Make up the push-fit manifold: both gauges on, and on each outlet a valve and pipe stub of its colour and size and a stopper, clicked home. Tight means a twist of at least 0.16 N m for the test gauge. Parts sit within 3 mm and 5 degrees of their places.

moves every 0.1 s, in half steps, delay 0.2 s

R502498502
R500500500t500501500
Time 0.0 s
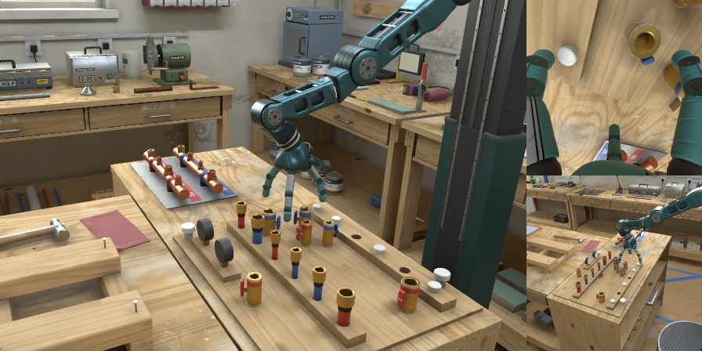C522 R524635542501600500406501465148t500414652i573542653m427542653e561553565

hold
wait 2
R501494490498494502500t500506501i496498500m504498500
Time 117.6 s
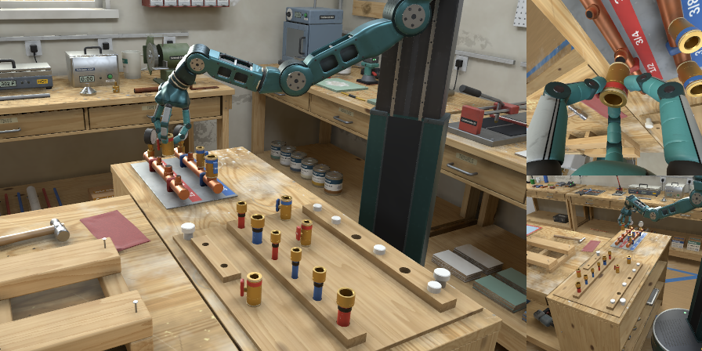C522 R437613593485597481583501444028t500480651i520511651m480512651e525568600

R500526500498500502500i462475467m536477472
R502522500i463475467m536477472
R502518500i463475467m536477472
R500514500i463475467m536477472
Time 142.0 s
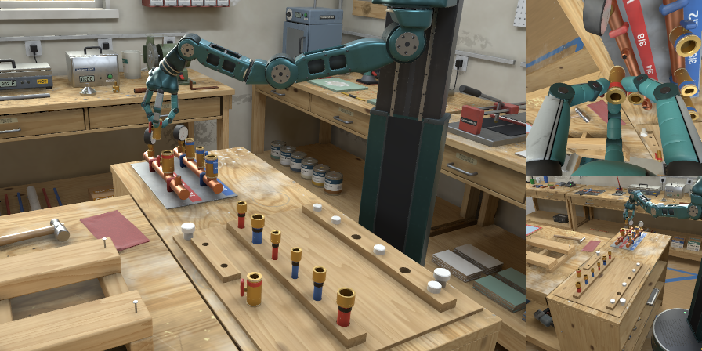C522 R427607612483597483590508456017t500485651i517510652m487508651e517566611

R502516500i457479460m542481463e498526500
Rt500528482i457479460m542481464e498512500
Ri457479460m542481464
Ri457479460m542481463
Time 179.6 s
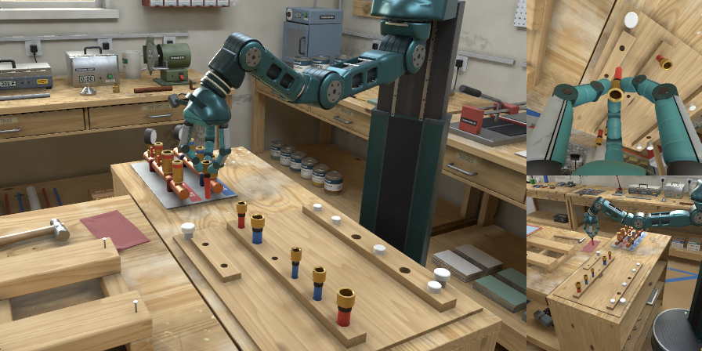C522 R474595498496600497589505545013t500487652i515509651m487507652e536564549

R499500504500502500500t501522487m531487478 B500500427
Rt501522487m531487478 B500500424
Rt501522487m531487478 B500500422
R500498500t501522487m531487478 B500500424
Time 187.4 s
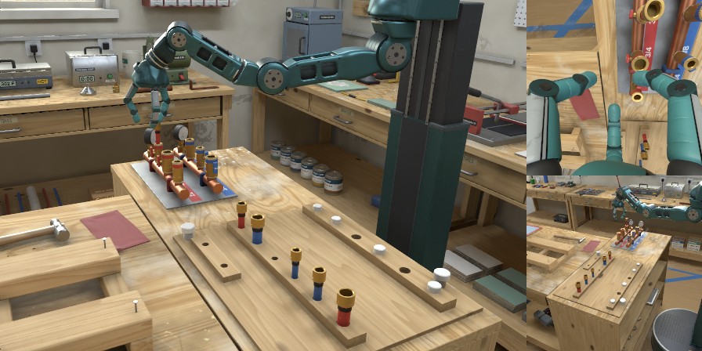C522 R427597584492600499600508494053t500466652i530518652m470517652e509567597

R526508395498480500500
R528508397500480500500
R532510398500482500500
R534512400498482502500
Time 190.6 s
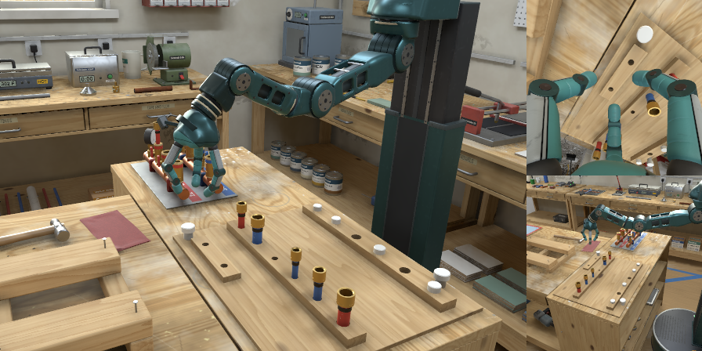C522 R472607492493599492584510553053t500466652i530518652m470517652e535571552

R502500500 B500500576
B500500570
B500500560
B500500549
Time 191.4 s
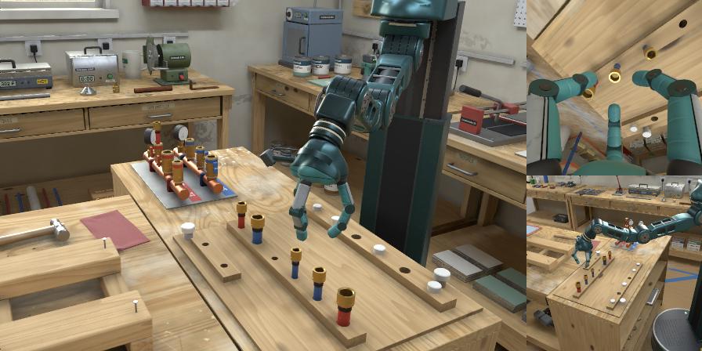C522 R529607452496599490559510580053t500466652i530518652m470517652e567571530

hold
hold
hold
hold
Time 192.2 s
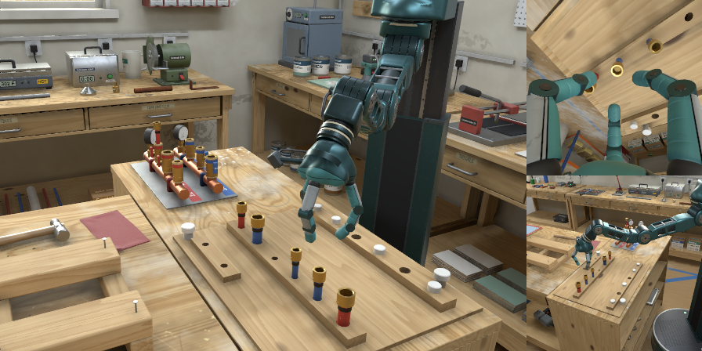C522 R531608451496599490558511581053t500466652i530518652m470517652e568572529

R506534499
R502524500
R500510500
hold
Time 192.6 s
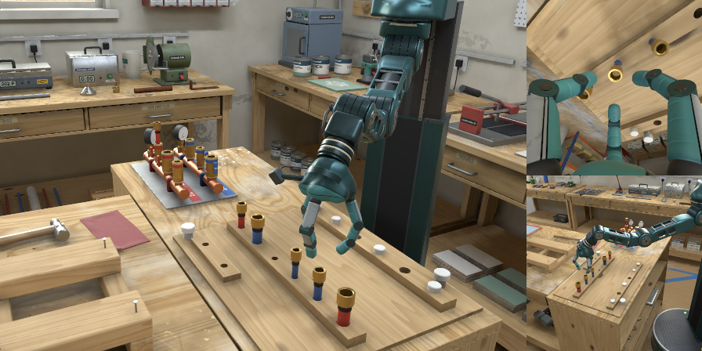C522 R532616451496599490558510581053t500466652i530518652m470517652e569576530

hold
R500518500t500502500i498499500m502499500
R500536500502498500500t500504500i496498500m504498500
R500548498
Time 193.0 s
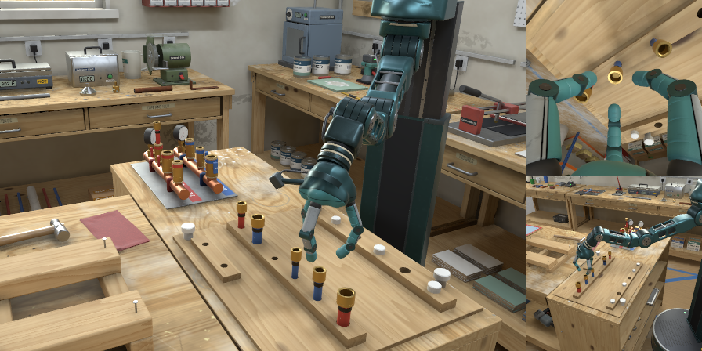C522 R532617451496599490558510581053t500466652i530518652m470517652e569577531

R497544496t500504500i496498500m504498500
R500536498t500504500i496498500m504498500
R500524500i496498500m504498500
R500512500t500504500i496498500m504498500
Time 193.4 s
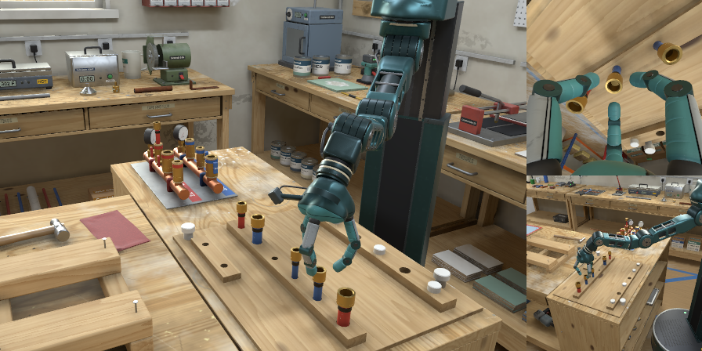C522 R532625451496600491557509581044t500470652i527515652m473515652e569578531

R500508500t500504500i496498500m504498500
Ri496498500m504498500
Rt500504500i496498500m504498500
Ri496498500m504498500
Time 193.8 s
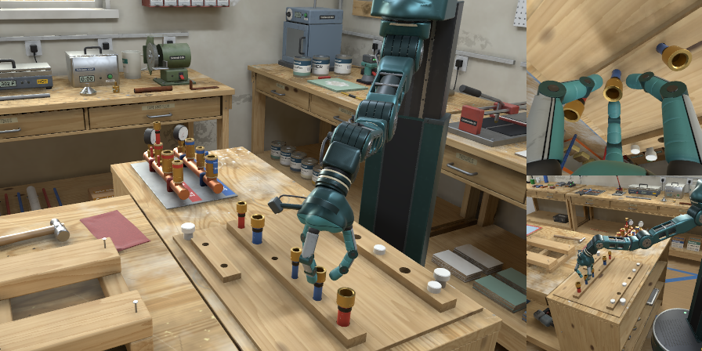C522 R532629450496600491557510581035t500475652i522513652m478513652e569579531

Rt500504500i496498500m504498500
Rt500504500i496498500m504498500
Ri496498500m504498500
Rt500499500i496498500m501500500
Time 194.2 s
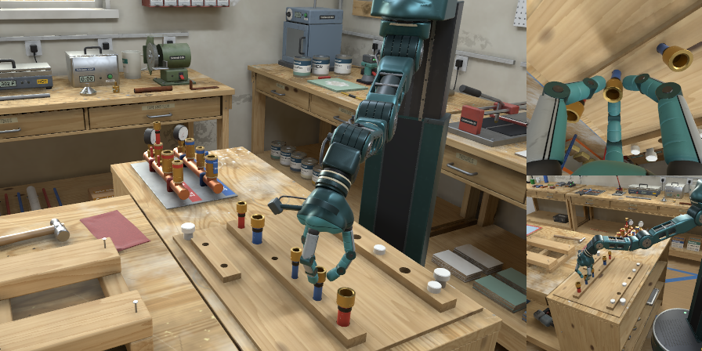C522 R532629450496600491557510581025t500479652i518510652m482510652e569579531

Rt500512494i484491491m516491491
Rt500525486i470483477m531482477
Rt500534477i461478463m540477462
R500496500i462478465m539477464
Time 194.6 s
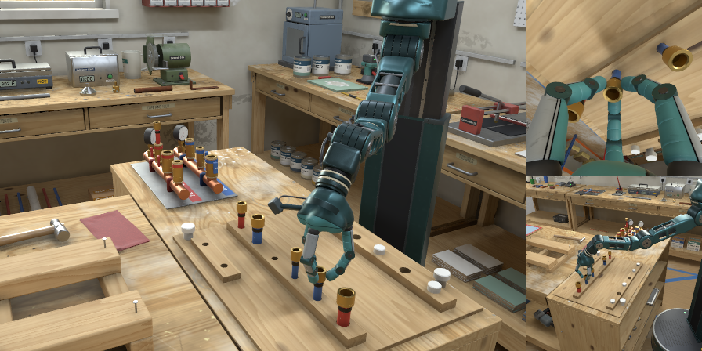C522 R532629451496600491557510581021t500480652i515509653m484509653e569579531

R500482500t500532479
R496466501m538478465
R481456509498504500500
R460456520500508500500
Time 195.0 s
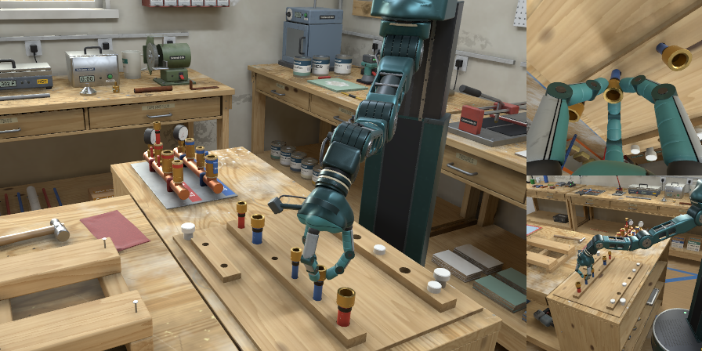C522 R532628451496600491557510581017t500483651i514508651m485509651e569579531

R434462536500514502500
R416468548500518502500
R405476560500520500500
R406476562502520500500
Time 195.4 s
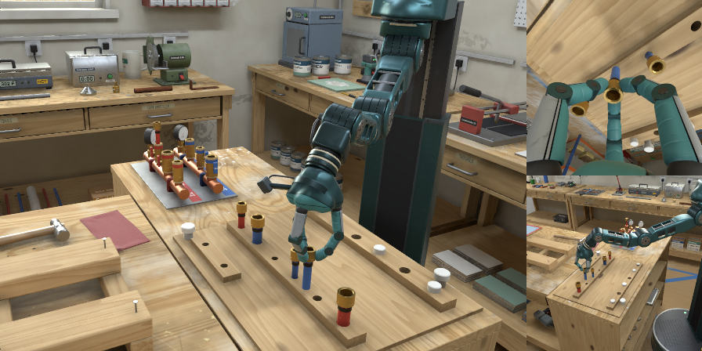C522 R525619454495599491561510578017t500483651i514508651m485509651e565577532

R410476565502520500500
R415478567500520502500
R417480570500522502500
R418480574502522500500
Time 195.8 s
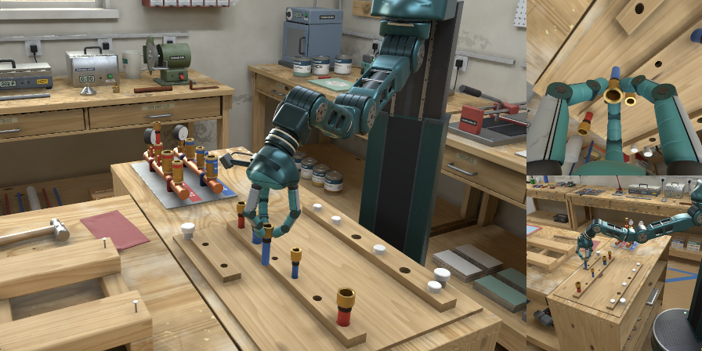C522 R505614466494600492572510569017t500483651i514508651m485509651e556576537

R420480578502520500500
R423480582500520502500
R427480583500522502500
R431480586500522500500
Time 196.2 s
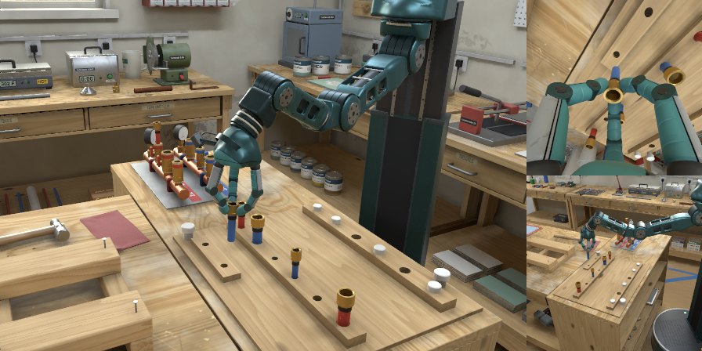C522 R488610481493600494581510557017t500483651i514508651m485509651e547576543

R434480588500520500500
R436484592502520500500
R441484593502522500500
R443482595502522500500
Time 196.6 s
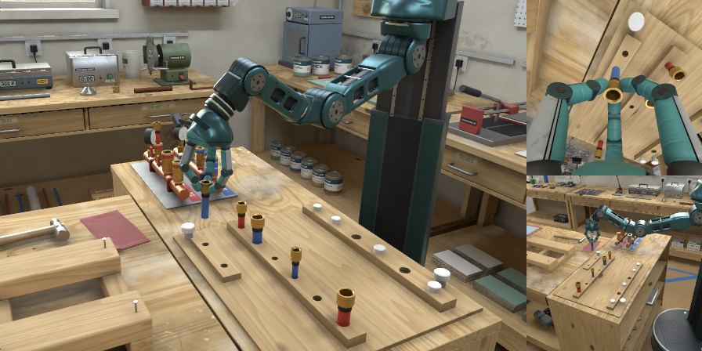C522 R473606499491599494589510544017t500483651i514508651m485509651e539577551

R447482596500522502500
R452482600500522502500
R456484601500522500500
R458484603500522500500
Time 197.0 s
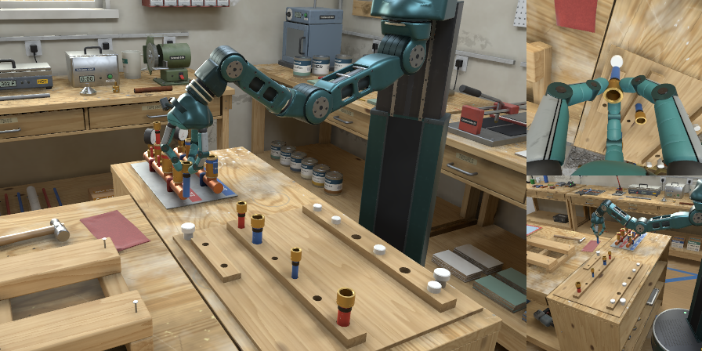C522 R461603518490599496595510530017t500483651i514508651m485509651e532577560

R462484604500522500500
R467486606502522500500
R471484607502522500500
R475484609500522500500
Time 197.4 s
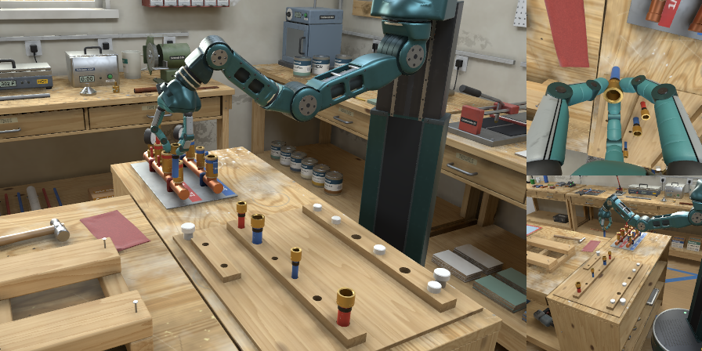C522 R452600539490599498598511515017t500483651i514508651m485509651e526578569

R479486610500522500500
R483488611500522500500m538477466
R487488611500522500500m538477466
R491488610500524500500m538477466
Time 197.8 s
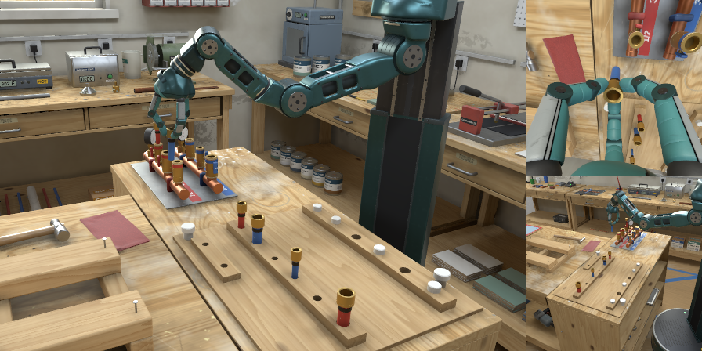C522 R447597562490599499599510499017t500483651i514508651m485509651e522578580

R498488611500524500500m538477465
R502490613500524500500m538477465
R506492612500522500500m538477466
R509494610500522500500m538477466
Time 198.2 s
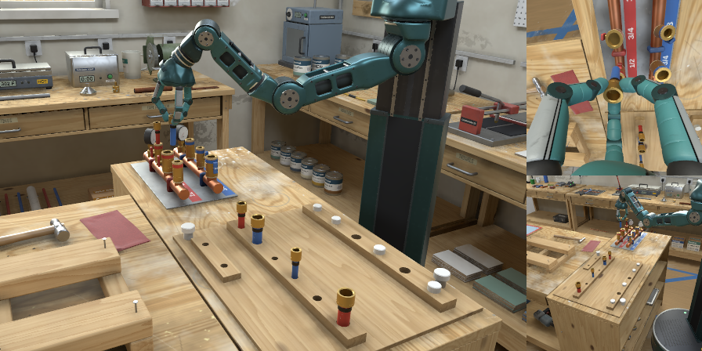C522 R444594585489599500598510482017t500483651i514508651m485509651e519579591

R513496607500522500500m538477466
R516498601500522500500m538477465
R516500587500520500500m538477465
R515506566500516500500m538477466
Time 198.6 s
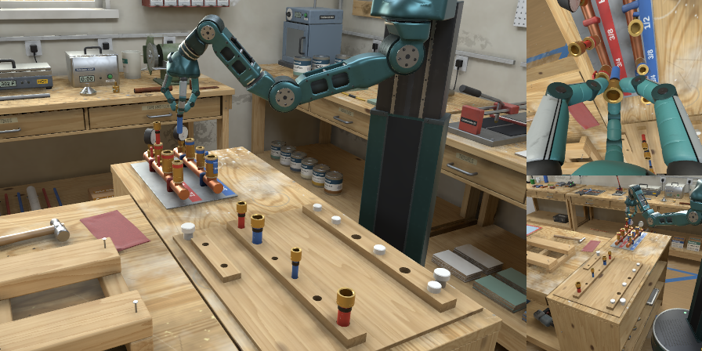C522 R446593608490599502594510467017t500483651i514508651m485509651e519581603

R512510543500510500500m538477466
R507512523m538476466
R503506510502502498500m538476465
Rm538476465
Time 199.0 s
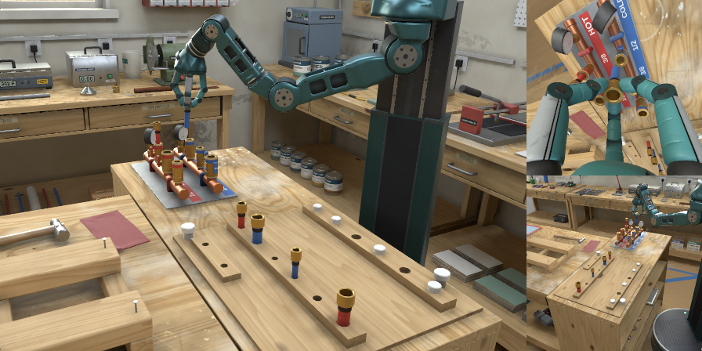C522 R449594622490599502589510456017t500483651i514508651m485509651e520583611

Rm537476465
Rm537476466
Rm537476466
Rm537476466
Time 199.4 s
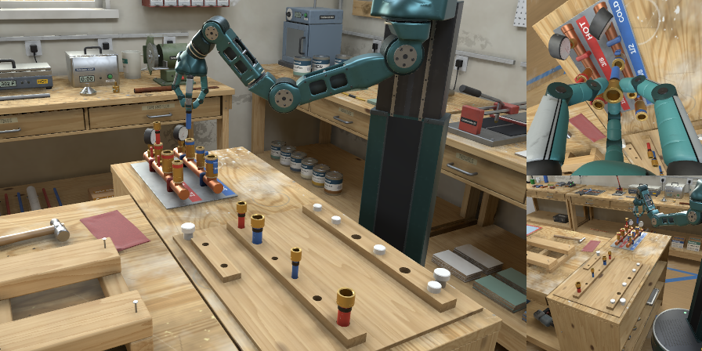C522 R449595624491600503589510456017t500483651i514508651m485509651e520583611

R498506498498500498500m537476465
R498520498497500494500m537476465
R498530498499500492500m537476466
R498532500499500494500m537476466
R500528500499500496500m537476466
R500522500m537476465
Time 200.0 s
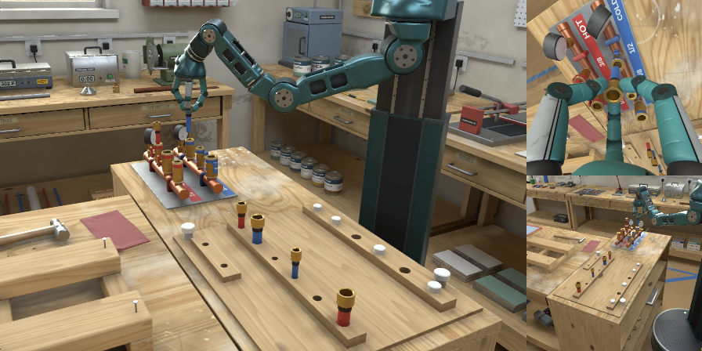C522 R449599623494600502589506456017t500483651i514508651m485509651e520583611

R500518500m537476465
R500516500m537476466
R502518500m537476466
R500520500m537476466
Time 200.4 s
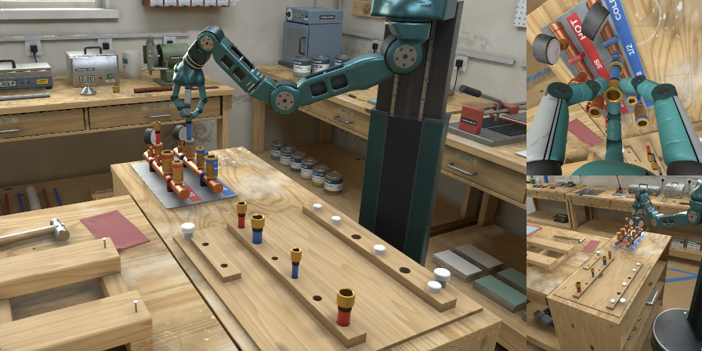C522 R449604623496600502589505456017t500483651i514508651m485509651e521585611

R500524500m537476465
R500526500m537476465
R500528500m537476466
R500536500m537476466
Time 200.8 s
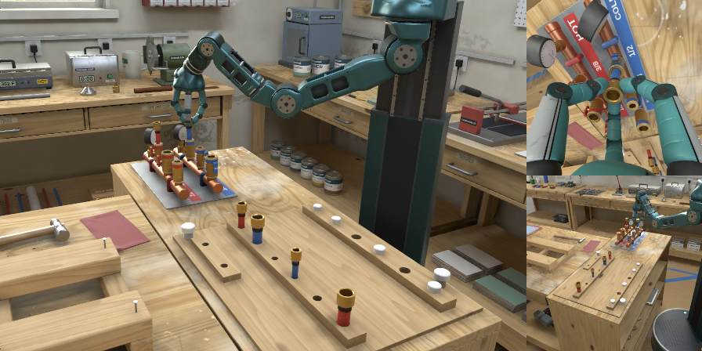C522 R449608623496600502589505456017t500483651i514508651m485509651e522588611

R498540500
hold
R496530501
R496518501
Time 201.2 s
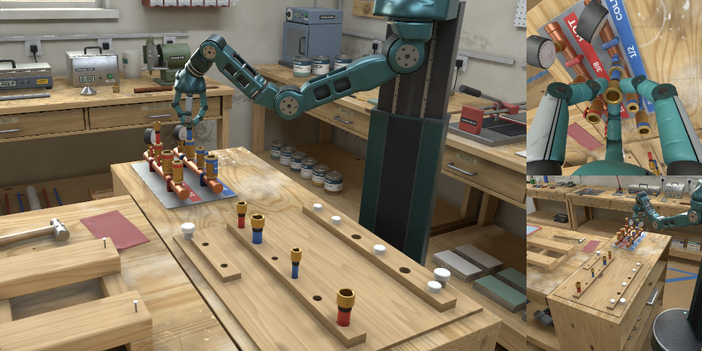C522 R449609623493600502589507456017t500483651i514508650m485508651e522589611

R498508500
R498500500
R498496500
hold
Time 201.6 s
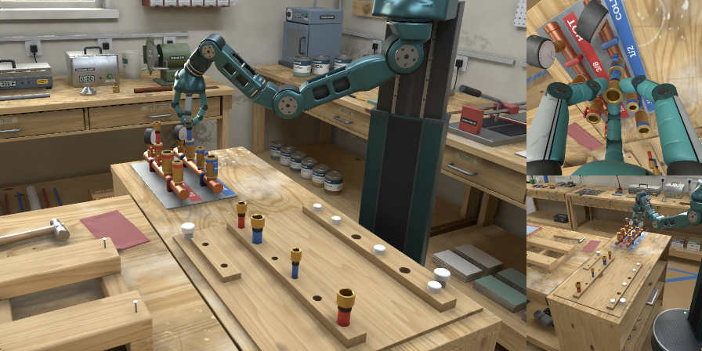C522 R449608623495600502589505456017t500483651i514508651m485508651e522588611

hold
R500500502t500524485i470483476m531482476
R500502502t500509496i488493494m512493494
Rt500499500i500500501m500500501
R500504500t500499500i501500500m499500500
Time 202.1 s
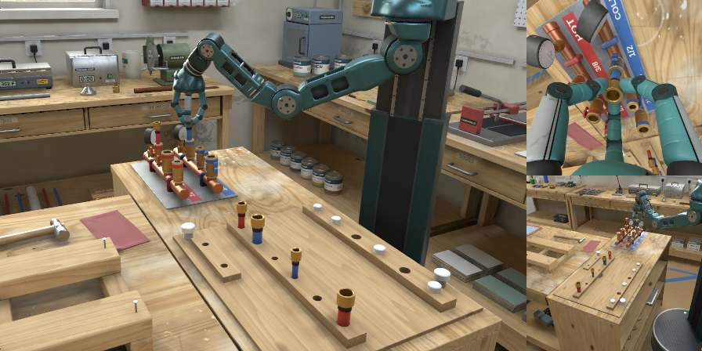C522 R449608623496600502589505456017t500483651i514508651m485509651e522588611

Rt500499500i501501500m499501500
R498502500t500498500i501501499m499501499
R498488500t500494500i506503500m495503500
R500468498t500487501i513508500m488507500
